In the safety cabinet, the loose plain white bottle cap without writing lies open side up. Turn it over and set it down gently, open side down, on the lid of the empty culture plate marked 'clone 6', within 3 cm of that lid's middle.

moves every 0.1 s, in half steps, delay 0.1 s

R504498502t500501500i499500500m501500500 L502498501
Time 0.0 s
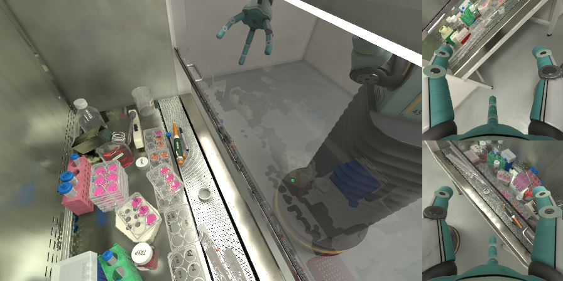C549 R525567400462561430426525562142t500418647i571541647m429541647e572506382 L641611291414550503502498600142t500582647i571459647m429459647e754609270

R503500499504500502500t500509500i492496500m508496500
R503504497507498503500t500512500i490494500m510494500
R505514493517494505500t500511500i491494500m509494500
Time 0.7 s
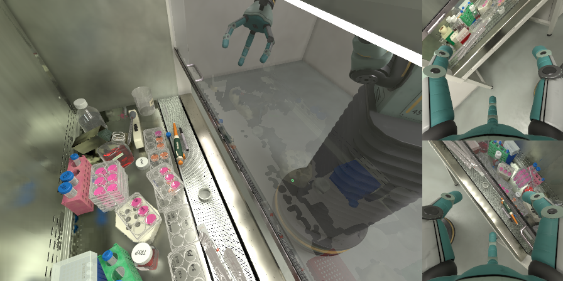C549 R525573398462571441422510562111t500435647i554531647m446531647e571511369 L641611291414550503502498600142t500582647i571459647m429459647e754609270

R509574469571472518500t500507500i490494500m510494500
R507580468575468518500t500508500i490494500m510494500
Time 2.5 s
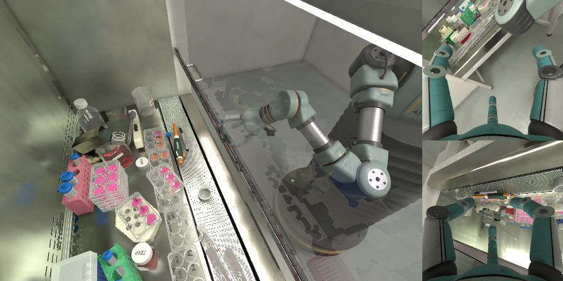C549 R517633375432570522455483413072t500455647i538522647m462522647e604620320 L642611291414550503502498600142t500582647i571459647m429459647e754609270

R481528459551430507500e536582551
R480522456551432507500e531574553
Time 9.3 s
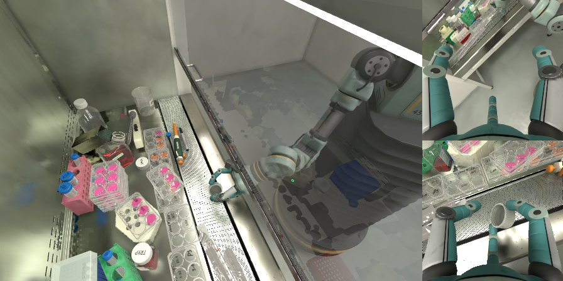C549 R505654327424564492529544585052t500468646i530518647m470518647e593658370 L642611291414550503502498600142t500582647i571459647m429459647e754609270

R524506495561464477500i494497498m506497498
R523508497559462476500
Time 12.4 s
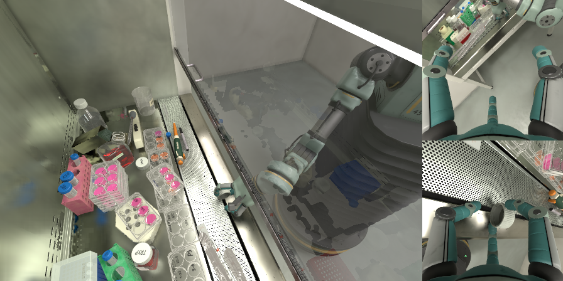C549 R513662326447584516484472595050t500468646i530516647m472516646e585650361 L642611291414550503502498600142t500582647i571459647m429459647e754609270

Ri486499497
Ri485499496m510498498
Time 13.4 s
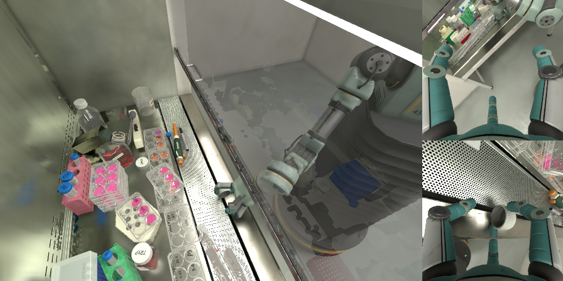C549 R513662326448584516484472595064t500457646i530522645m468522646e585650361 L642611291414550503502498600142t500582647i571459647m429459647e754609270

R501492503t500496501i509500502m494500501
R501492503498500499500i507499501m495499501
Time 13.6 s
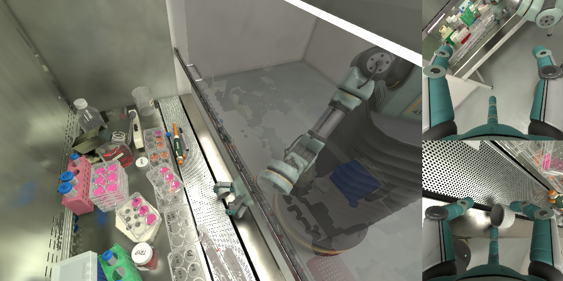C549 R513662326448584516484472595074t500454647i535525646m462525646e585650361 L642611291414550503502498600142t500582647i571459647m429459647e754609270

R501492503494502499500t500497500
R499488506487506499500t500500499
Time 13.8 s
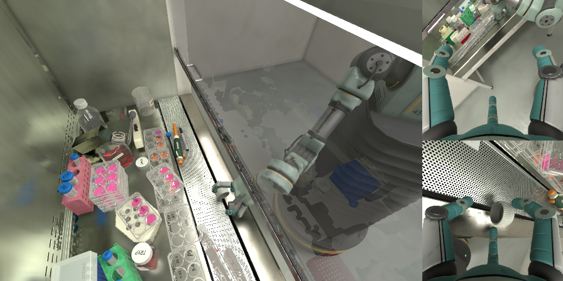C549 R513661326448584515484473595078t500452647i539524646m460524647e585650361 L642611291414550503502498600142t500582647i571459647m429459647e754609270

R498484510477512498500i501500500
R498480514469518497500t500502500
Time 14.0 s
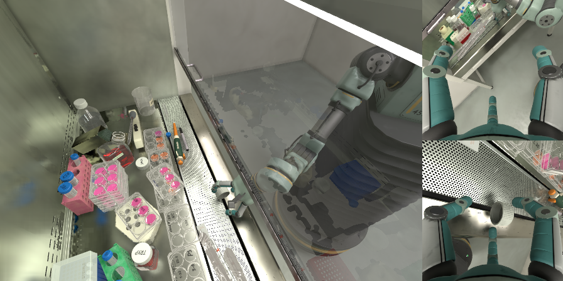C549 R513661326448585514485476596080t500451647i540524646m459524647e585650361 L642611291414550503502498600142t500582647i571459647m429459647e754609270

R496478518459524495500
R495480522455528493500
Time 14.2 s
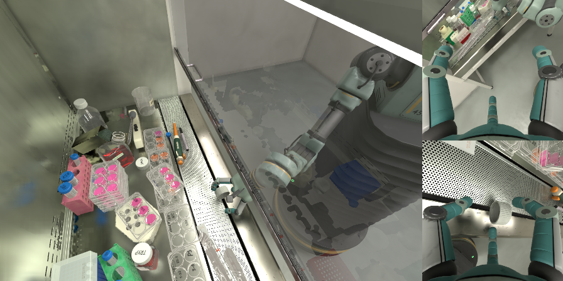C549 R513659327449586509490484598079t500452646i540524646m459524647e584650361 L642611291414550503502498600142t500582647i571459647m429459647e754609270

R494484524451530492500
R492490523452530490500
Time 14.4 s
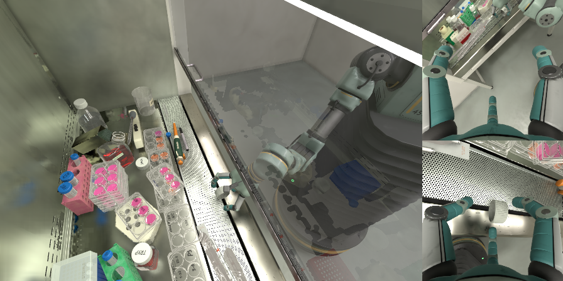C549 R513658329451587501497497600079t500453647i540524646m459524647e584650362 L642611291414550503502498600142t500582647i571459647m429459647e754609270

R492492523452530485500
R494496524453530483500
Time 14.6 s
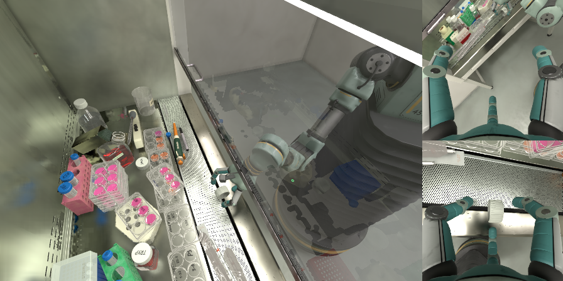C549 R512657330454588493507512599079t500453647i540524646m459524647e585651363 L642611291414550503502498600142t500582647i571459647m429459647e754609270

R494498524453530482500
R494502524454530480500
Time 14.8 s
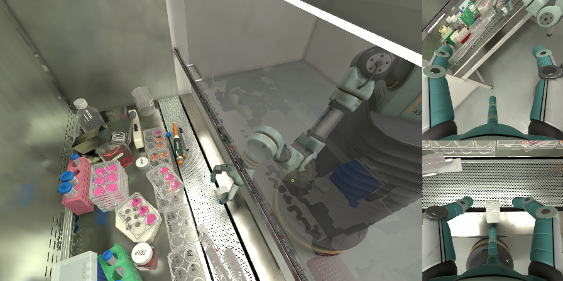C549 R511657332457589484516525595079t500453647i540524646m459524647e585651363 L642611291414550503502498600142t500582647i571459647m429459647e754609270

R492506523455530478500
R493510521458528477500
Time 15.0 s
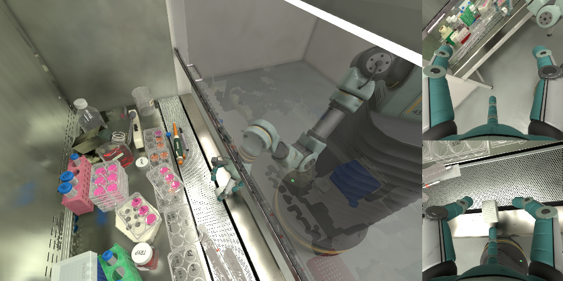C549 R511657333460588475526537589079t500453647i540524646m459524647e585651362 L642611291414550503502498600142t500582647i571459647m429459647e754609270

R495514517461526479500
R495514515469522482500
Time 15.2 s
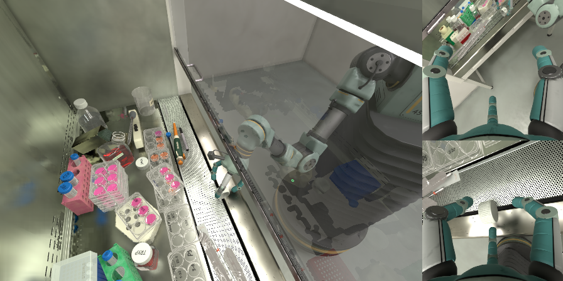C549 R510658335464587467537546581079t500453647i541524646m459524647e586651361 L642611291414550503502498600142t500582647i571459647m429459647e754609270

R498512510478516486500
R499508508485510489500
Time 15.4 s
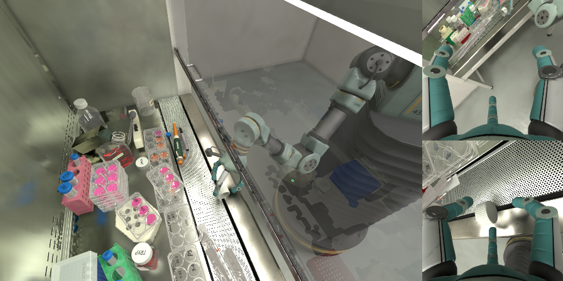C549 R510660336466585460545552573079t500453647i540524646m459524647e586650360 L641611291414550503502498600142t500582647i571459647m429459647e754609270

hold
hold
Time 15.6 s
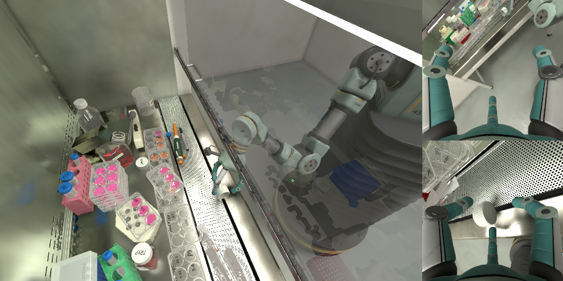C549 R509661337468584457550554568079t500453647i540524646m459524647e586650359 L642611291414550503502498600142t500582647i571459647m429459647e754609270

hold
R497498503501498503500t500503500i498498500m502499500
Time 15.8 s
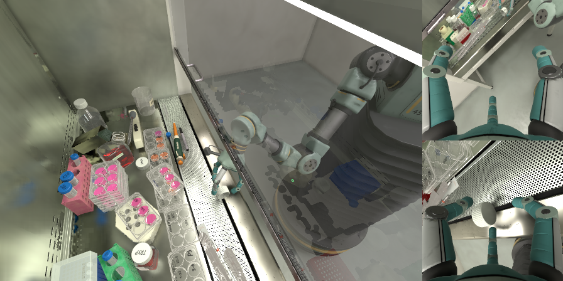C549 R509661337468584456551554567079t500453647i541524646m459524647e586650359 L641611291414550503502498600142t500582647i571459647m429459647e754609270

R494500504501496503500t500511500i491494500m509494500
R492500503501494503500t500512500i490494500m510494500
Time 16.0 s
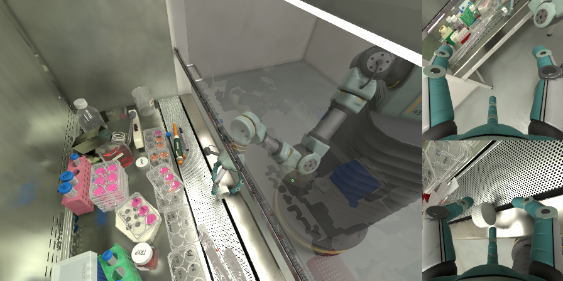C549 R509661337468584456550554568076t500454647i540523646m460523647e586650359 L642611291414550503502498600142t500582647i571459647m429459647e754609270

R494500504t500511500i490494500m510494500
Rt500505499i494497499m506497499
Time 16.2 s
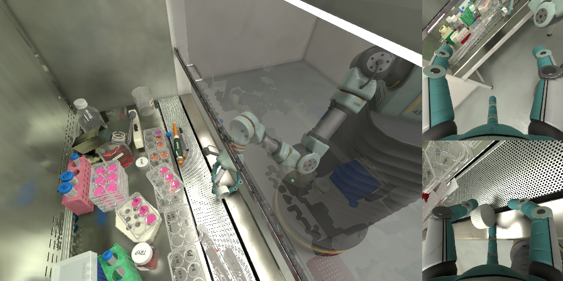C549 R508662337468584456548554569060t500463647i533519646m467519647e586650359 L642611291414550503502498600142t500582647i571459647m429459647e754609270

Rt500516495i481489493m520489493
Rt500526489i470482484m532482484
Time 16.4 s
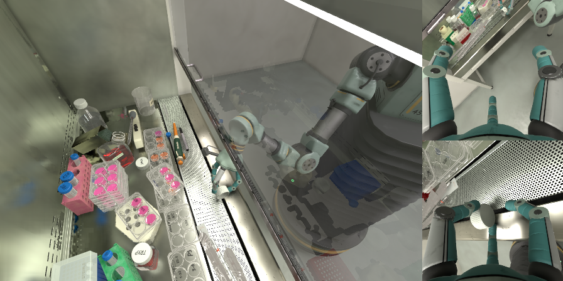C549 R508662337469584456548554569052t500466646i528517646m470518646e585650360 L641611291414550503502498600142t500582647i571459647m429459647e754609270

Rt500528487i471483483m532479481
Rt500521491i488493494m521477487
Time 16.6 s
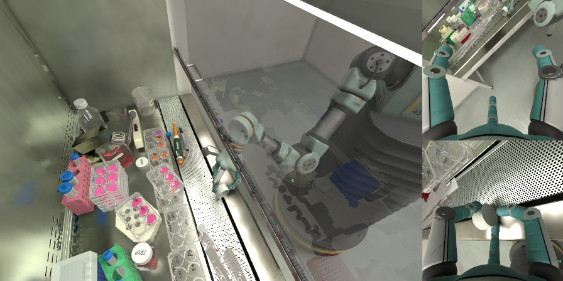C549 R508662337469584456548554569031t500470645i509505637m479522645e585649360 L642611291414550503502498600142t500582647i571459647m429459647e754609270

R502496501t500514496i508505507m505476495
R502492501500496504500t500509498i515509510m497479498
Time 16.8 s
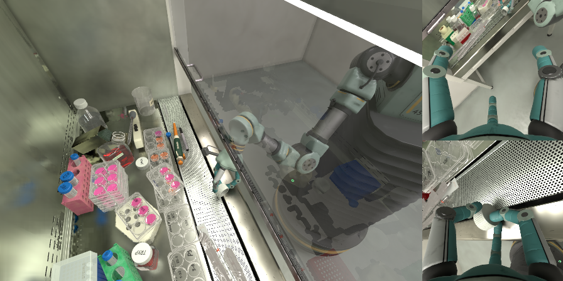C549 R508661337469584456548554569026t500470645i503502634m482523644e585649360 L642611291414550503502498600142t500582647i571459647m429459647e754609270

R501486498502492510500t500506499i516509509m495482499
R497480497507486518500t500505499i513507505m497488499
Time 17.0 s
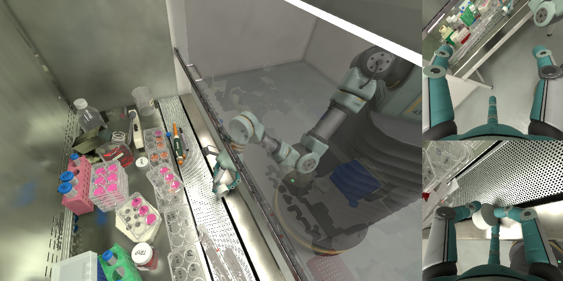C549 R508661337468584455547555569037t500468646i513508641m474519646e585650360 L642611291414550503502498600142t500582647i571459647m429459647e754609270

R493474495509482528500t500504499i509505503m500493499
R489472491513474539500t500503499i507504502m502497499
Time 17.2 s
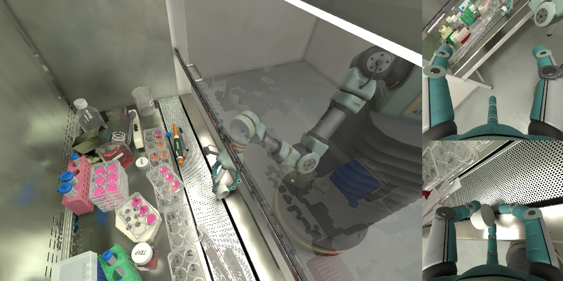C549 R507660337465583456541556572045t500467647i520512644m469517646e586650360 L641611291414550503502498600142t500582647i571459647m429459647e754609270

R486474487518468547500t500502499i505503501m503498499
R484478482522466554500t500504499i501501500m507495498
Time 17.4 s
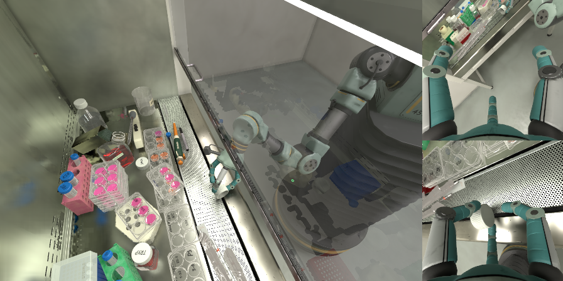C549 R506657336459580456528557577049t500467647i524514645m468517646e587650360 L641611291414550503502498600142t500582647i571459647m429459647e754609270

R481480479525464557500t500507498i495497498m511492497
R478480475529466559500t500512496i489494495m516489494
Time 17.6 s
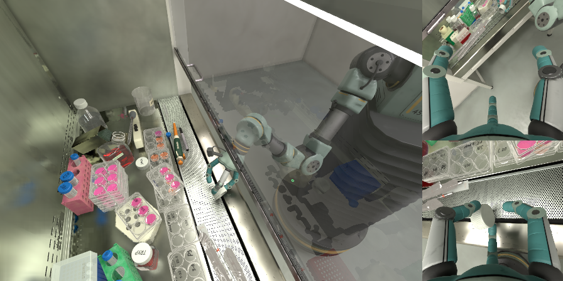C549 R504656334451576457511554584049t500467646i525514645m470517646e589651359 L642611291414550503502498600142t500582647i571459647m429459647e754609270

R475480472531468558500t500515495i488493495m517488493
R472482466534470557500i492495497m514486494
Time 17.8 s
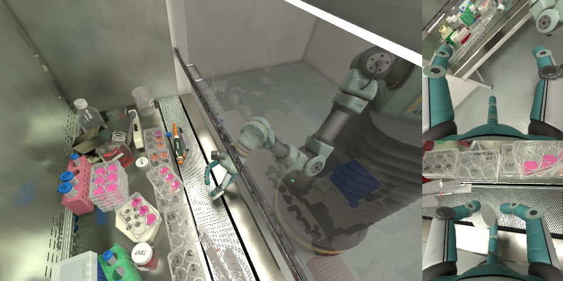C549 R501654331441569459489544589040t500468646i516509641m474519646e593653359 L642611291414550503502498600142t500582647i571459647m429459647e754609270

R468484459537470556500t500512497i499499501m509486496e521508496
R461484454538472556500t500508498i505503503m504487498e515504496
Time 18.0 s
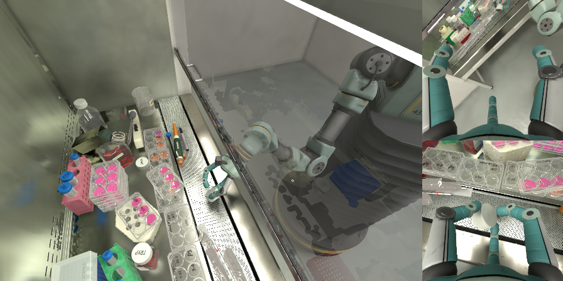C549 R499653329435565460478535591037t500469646i513508640m474520646e594654359 L642611291414550503502498600142t500582647i571459647m429459647e754609270

R458486451540474557500t500506499i508505504m501489499
R455486449543478556500t500505499i508505503m501492499
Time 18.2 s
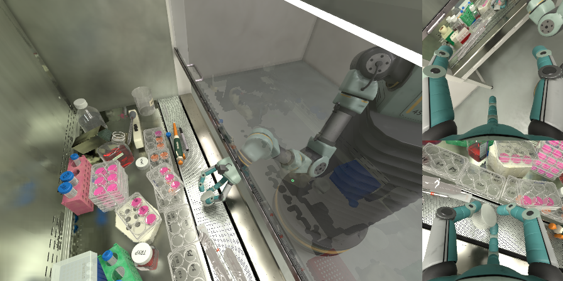C549 R495651325429558461466519592040t500468646i517509643m472519646e595654359 L642611291414550503502498600142t500582647i571459647m429459647e754609270

R455488447544480554500t500504499i506504502m502494499
R454490447545484553500t500503499i505503501m503496499
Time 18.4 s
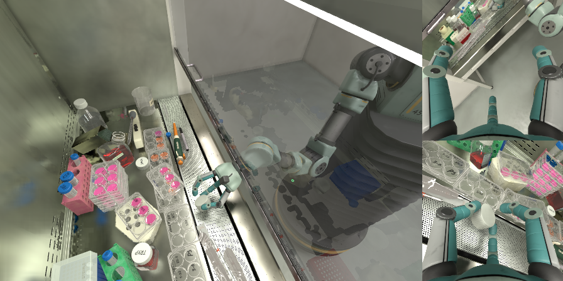C549 R491650320422551464458501591045t500468647i521512645m470518647e596654359 L642611291414550503502498600142t500582647i571459647m429459647e754609270

R453492444544486548500i504502501m503496499e484488491
R453498444540488542500m502497499e479482482
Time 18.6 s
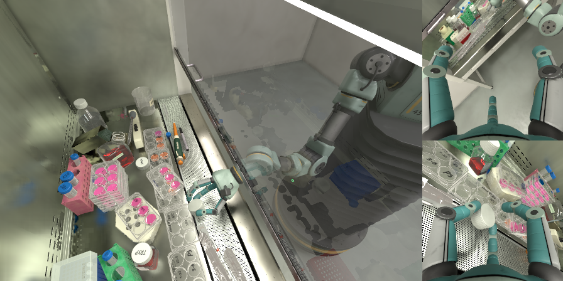C549 R487650316417544466455482587048t500467647i524514645m470518647e595654360 L642611291414550503502498600142t500582647i571459647m429459647e754609270

R454502447534490537500t500504499i500500501m505495499e477478479
R460508458525494527500t500506498i496498499m508493497
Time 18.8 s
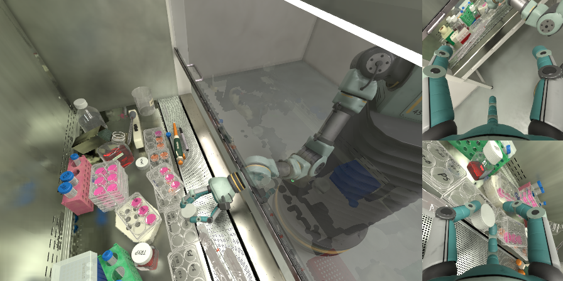C549 R482650311413537468455466583049t500467647i526515646m469518647e593653359 L642611291414550503502498600142t500582647i571459647m429459647e754609270

R470510469518496519500t500508498i494497498m510492497
R481510483510498511500t500507498i497498498m507493497
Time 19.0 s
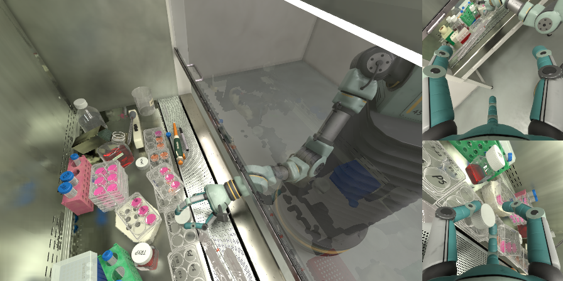C549 R479650307411533469457456579047t500468646i524514645m471518647e591651357 L642611291414550503502498600142t500582647i571459647m429459647e754609270

R492508492t500505499i501500500m505493498
Rt500504499i503502501m503494499
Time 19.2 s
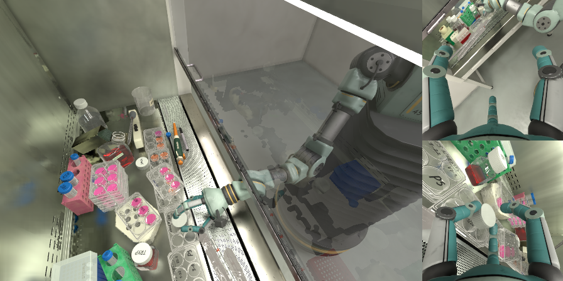C549 R477652305410531470458452577045t500468646i521512644m471518646e590650356 L641611291414550503502498600142t500582647i571459647m429459647e754609270

Rt500503499i504502501m502495499
Ri503502501m501496499
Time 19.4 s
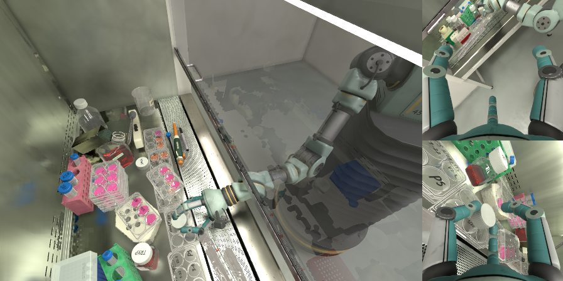C549 R477652305410530470458452577047t500467647i523513645m471518647e590650356 L642611291414550503502498600142t500582647i571459647m429459647e754609270

Ri503502501
Rt500506499i498499500m506493498
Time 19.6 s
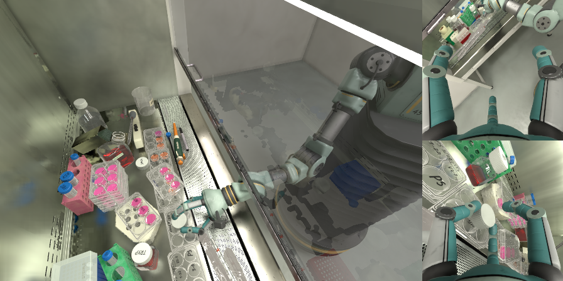C549 R477652305410530470458452577049t500467646i525515646m470518647e590650356 L642611291414550503502498600142t500582647i571459647m429459647e754609270

Rt500509498i493496498m511491497
R501498503t500511497i490494496m515489495
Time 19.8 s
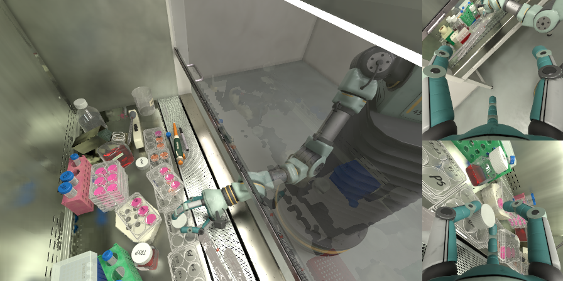C549 R477652305410530470458452577048t500468647i525514645m470518647e590650356 L642611291414550503502498600142t500582647i571459647m429459647e754609270

R501502503t500509497i495497498m511491496
R501506503t500506498i501501500m506491497
